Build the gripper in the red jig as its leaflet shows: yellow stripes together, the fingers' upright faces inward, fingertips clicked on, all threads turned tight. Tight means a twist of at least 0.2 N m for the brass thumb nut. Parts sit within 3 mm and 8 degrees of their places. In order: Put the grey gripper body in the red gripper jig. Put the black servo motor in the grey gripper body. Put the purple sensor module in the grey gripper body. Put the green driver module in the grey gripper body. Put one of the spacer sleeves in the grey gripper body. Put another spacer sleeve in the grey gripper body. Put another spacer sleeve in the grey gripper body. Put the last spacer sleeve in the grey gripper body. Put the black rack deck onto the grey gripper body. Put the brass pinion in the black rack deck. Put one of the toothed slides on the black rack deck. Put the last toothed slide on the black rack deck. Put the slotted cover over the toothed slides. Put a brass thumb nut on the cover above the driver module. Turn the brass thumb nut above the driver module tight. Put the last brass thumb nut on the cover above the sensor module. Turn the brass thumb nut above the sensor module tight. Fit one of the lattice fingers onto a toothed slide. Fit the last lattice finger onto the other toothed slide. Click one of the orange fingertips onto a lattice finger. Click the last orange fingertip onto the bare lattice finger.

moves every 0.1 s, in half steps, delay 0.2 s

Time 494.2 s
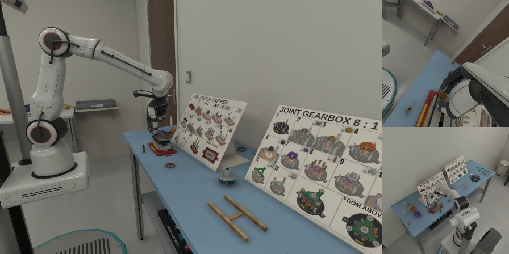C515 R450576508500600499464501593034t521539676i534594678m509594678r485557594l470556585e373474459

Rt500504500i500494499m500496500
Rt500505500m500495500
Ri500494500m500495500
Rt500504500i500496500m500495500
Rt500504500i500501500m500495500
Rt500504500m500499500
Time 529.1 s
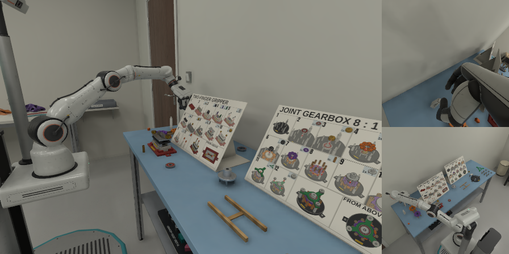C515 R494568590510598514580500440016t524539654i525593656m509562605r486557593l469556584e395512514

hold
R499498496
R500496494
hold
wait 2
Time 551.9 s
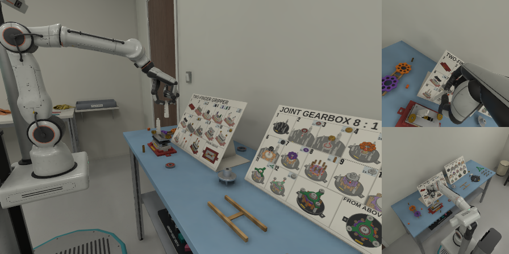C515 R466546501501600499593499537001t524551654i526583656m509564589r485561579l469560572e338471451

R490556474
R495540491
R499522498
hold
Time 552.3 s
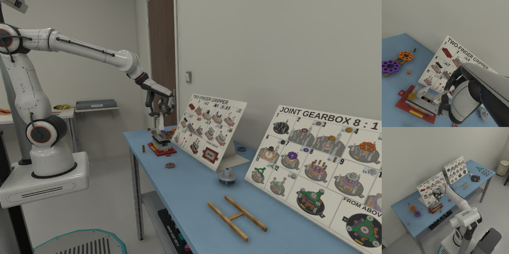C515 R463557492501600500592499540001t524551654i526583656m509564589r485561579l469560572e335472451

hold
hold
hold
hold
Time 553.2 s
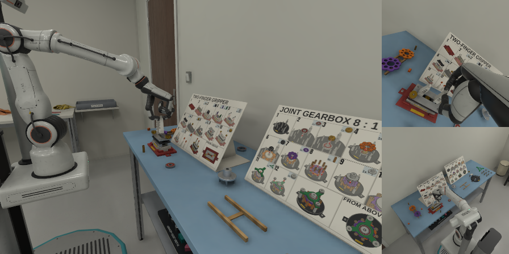C515 R463560492501600500592499540001t524551654i526583656m509564589r485561579l469560572e336471451

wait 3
R499500498502500499500
R499500498501500498500
R501502498501502496500
R500504500
R500504500501502498500t503510496
R499502498501502498500
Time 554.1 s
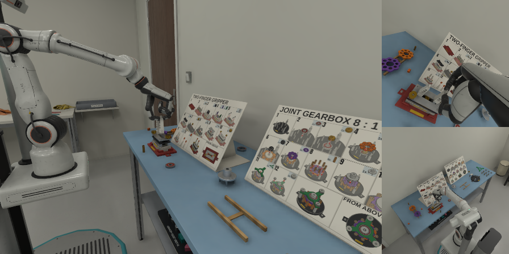C515 R463560492503600500592497539001t524551654i526583656m509564589r485561579l469560572e335472451

R499502498499502498500
R499504498
R500504500
R500504500
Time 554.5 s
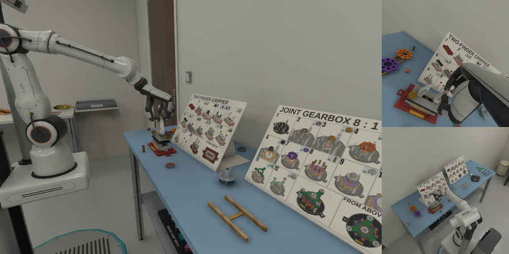C515 R463561492504600501593496538001t525551654i526583656m509564589r485561579l469560572e334472451

R500504500
R499504498
R499506498
R499510498
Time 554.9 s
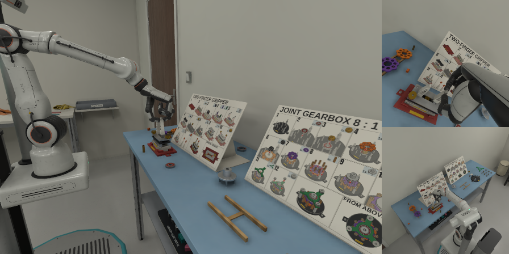C515 R463562492504600500593496538001t525551654i526583656m509564589r485561579l469560572e335472451

R498512499
R500500500
R499498498
hold
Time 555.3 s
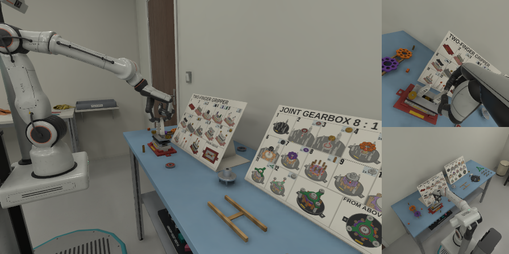C515 R463562492505600501593495538001t526551654i526583656m509564589r485561579l469560572e335472451

hold
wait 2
R498496501
R498492501
hold
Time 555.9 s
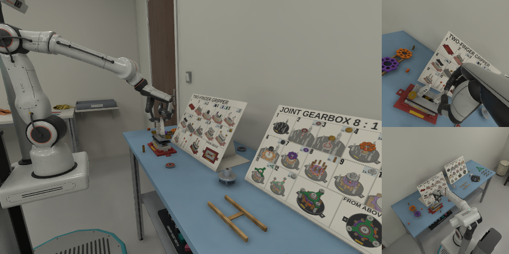C515 R463562492504600500593496538001t526551654i526583656m509564589r485561579l469560572e334472451

hold
hold
hold
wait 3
R501498498500498500500
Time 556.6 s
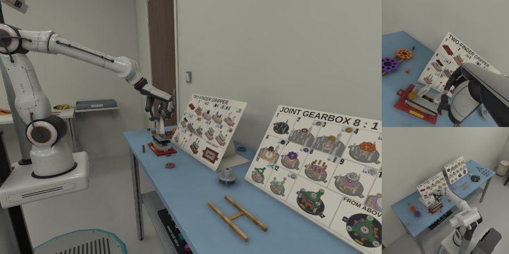C515 R463561492504600500593496538001t526551654i526583656m509564589r485561579l469560572e334472451

R501500498500496500500
hold
R499500498501498502500
R499500498501496502500
R500500500498496501500
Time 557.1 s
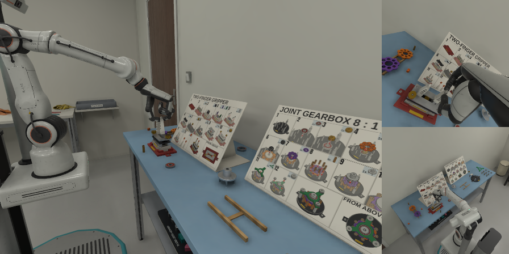C515 R463561491504600500592496539001t526551654i526583656m509564589r485561579l469560572e335472451

R500500500
R500502500500498500500
hold
R499502498501498502500
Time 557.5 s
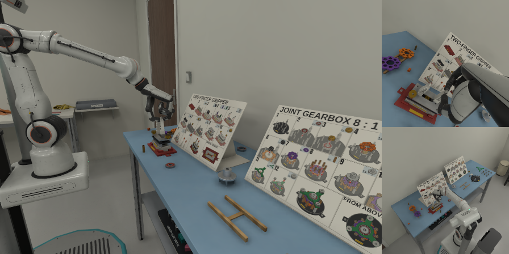C515 R463561491504600500591497541001t526551654i526583656m509564589r485561579l469560572e335471451

R499502498
R499504498
R500504500
R500506500
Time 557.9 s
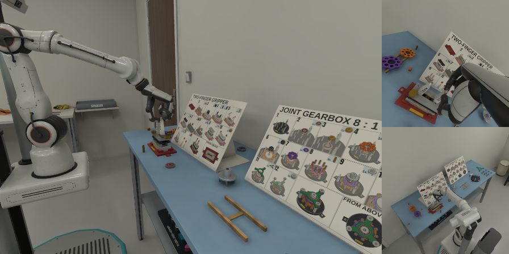C515 R464562491503600500590498543001t526551654i526583656m509564589r485561579l469560572e336471452

R500508500
R499508498
R499506498
R500506500
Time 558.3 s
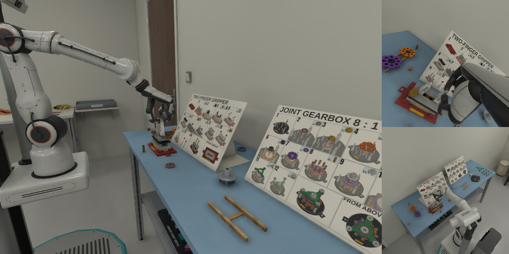C515 R464563491503600500590498543001t526551654i526583656m509564589r485561579l469560572e337471452

R500506500
Rt500511496i501490494
R499504498
hold
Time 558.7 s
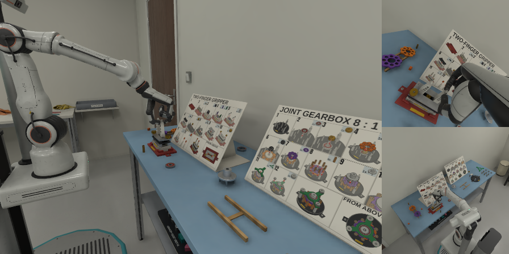C515 R464565491503600500590498543001t526551654i526583656m509564589r485561579l469560572e337471452

R498504501
hold
hold
hold
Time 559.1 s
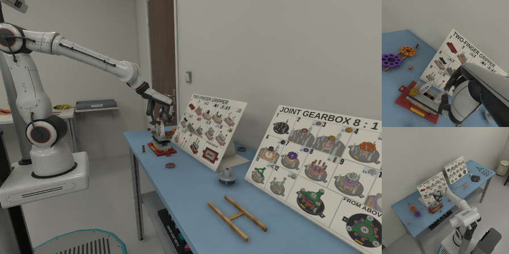C515 R463565491503600500590498542001t525551654i526583656m509564589r485561579l469560572e337471452

hold
R499500498
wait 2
R501498498
R501498496
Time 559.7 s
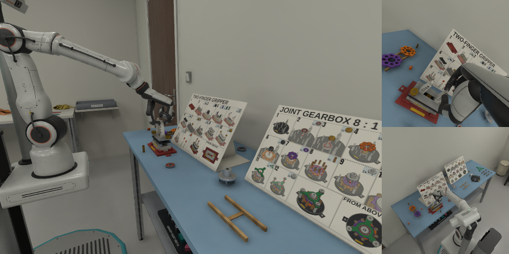C515 R463565491503600500590498543001t525551654i526583656m509564589r485561579l469560572e337471452

R502500493
R502500493
R504500493
R504500493
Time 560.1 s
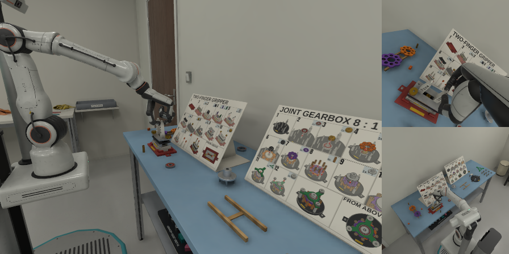C515 R464565490503600500590498543001t525551654i526583656m509564589r485561579l469560572e337471452

R502500493
R501500496
hold
hold
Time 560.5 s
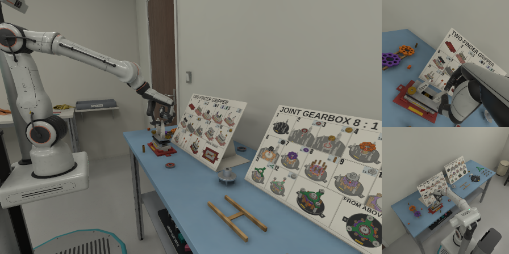C515 R465565489503600500590498543001t525551654i526583656m509564589r485561579l469560572e338471452

R498500501
R497500503
R497500505
R497500505
R497500505
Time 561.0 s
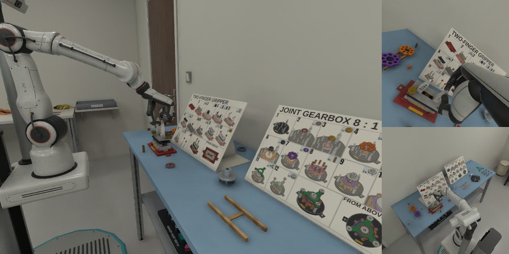C515 R464565490503600500590498543001t525551654i526583656m509564589r485561579l469560572e338471452

hold
hold
R499502498
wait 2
Rt501508496i501492496
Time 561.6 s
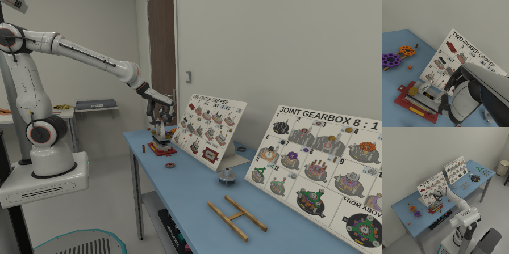C515 R464565490503600500590498543001t524551654i526583656m509564589r485561579l469560572e337471452

Rt500503499i500497499
Rt500499500i500501500
Rt500498500i500501500
Rt500498500i500502500
R500500500t500498500i500502500
Rt500495500i499504500m500499502r500499502l500499502
Ri499504500m500499508
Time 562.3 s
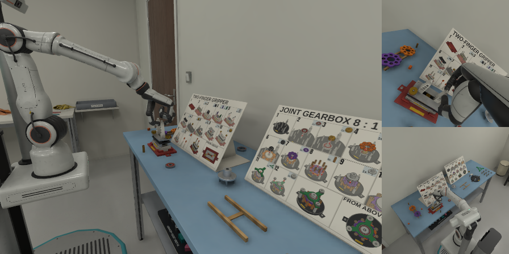C515 R464566490503600500590498543004t524549654i525585656m509564589r485561579l469560572e337471452

Rm500499508r500497508l501497507
Rm499500509r500498505l502496506
Rm499500508r501496506l501498507
Rm500498505r500499507l501499505
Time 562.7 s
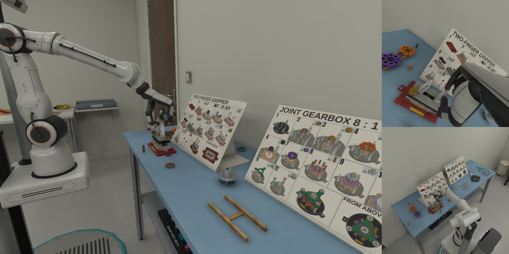C515 R464566490503600500590498543010t524544654i525590656m509562598r486558586l469556578e338471452

Rm500500503l500501504
Ri500499500m500500502r500501504l501500503
Rm500501502
R499498498r500500501
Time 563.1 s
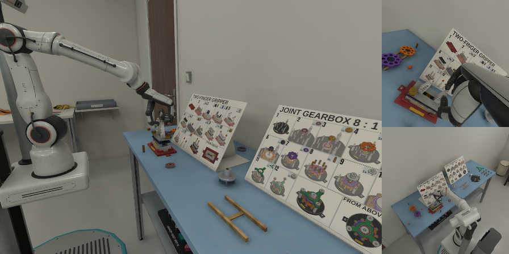C515 R464566490503600500590498543010t524544654i525590656m509561604r486557592l469556583e337471452

R499488498
R500474500t500496500i500503500
R498456501
R499446504498500499500
R501442518495498497500
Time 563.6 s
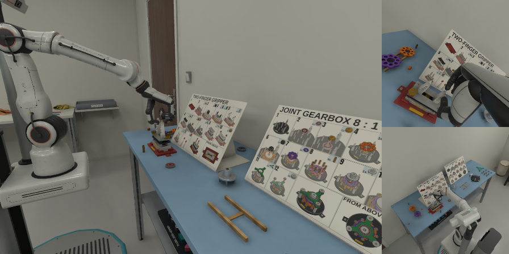C515 R464562490503600500591498542013t524542654i525591656m509562605r486557594l470555585e336471452

R503446539491498498500
R505458569487496498500
R507474596482492495500
R507500610479488491500
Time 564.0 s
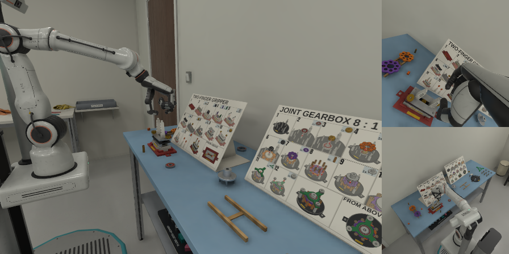C515 R464551494504600497590498543016t524540654i525593656m509562605r486557594l470555585e335472450

R508522614480486489500
R507550610485486490500
R506570602487486489500
R506584588487486491500
